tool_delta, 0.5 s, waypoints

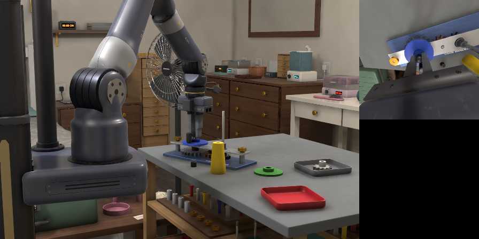R 49 306 1661, 0 100 0, 75 0 -66, 17. Base. Camera 389, 0 16 99, 100 1 0

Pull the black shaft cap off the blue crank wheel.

R501500485500500500484 B500500500
